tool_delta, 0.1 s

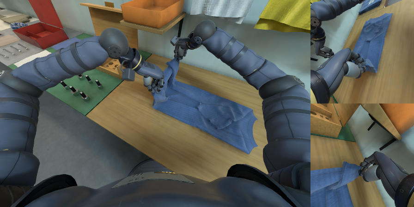R 128 331 545, -2 99 15, -26 -15 95, 0, tips 16 44 122, 21 57 125, 4 56 124, -13 52 122, -27 55 109. L -7 330 305, -2 100 1, -96 -1 -27, 0, tips 16 -43 122, 21 -58 125, 4 -58 125, -12 -54 122, -28 -56 110. Base. Head -3 54. Camera 1292, 0 81 58, 100 0 0

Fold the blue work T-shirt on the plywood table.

R476482488500498500500t501509496i499491497m500499499r500501500l500500500 L523480491497498500501t500491497i500508497m500504498r500500500l500500500 E500500
